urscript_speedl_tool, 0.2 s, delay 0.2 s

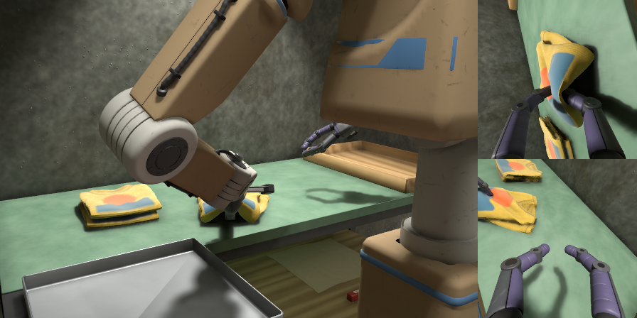R 185 249 1129, -77 61 19, 7 -20 98, 24, tips 0 -21 146, 0 20 146. L -19 329 930, -4 51 86, 7 86 -50, 1, tips 0 6 147, 0 -12 147. Base. Camera 1175, 0 24 97, 100 -1 0

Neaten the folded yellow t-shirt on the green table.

speedl(in_tool([0.000, 0.000, 0.000, 0.00, 0.00, 0.00]), a=5) # right
rq_move(206) # right
set_thumb([0.000, 0.000, 0.000]) # right
set_index([0.000, 0.000, 0.000]) # right
speedl(in_tool([0.019, 0.030, -0.032, 0.01, -0.11, -0.05]), a=5) # left
rq_move(255) # left
set_thumb([0.000, 0.000, 0.000]) # left
set_index([0.000, 0.000, 0.000]) # left
set_base([0.000, 0.000, 0.00])
